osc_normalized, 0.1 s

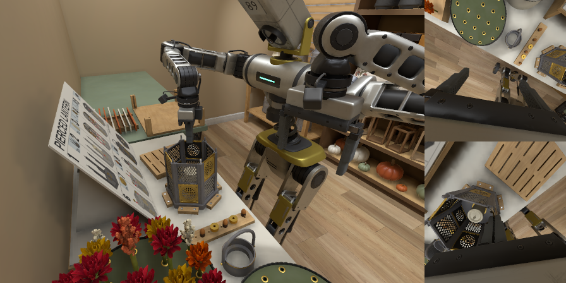R 383 -51 177, 0 0 -100, -54 -84 0, 2. L 306 352 312, 0 1 -100, 22 -98 -1, 110. Base. Camera 654 588 546, -43 -76 -48, -87 49 0

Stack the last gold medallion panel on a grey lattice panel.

[0.002, 0.001, 0.011, 0.000, 0.004, 0.000, 0.60, 0.000, 0.000, 0.000, 0.000, 0.000, 0.000, -1.00, 0.000, 0.000, 0.000]
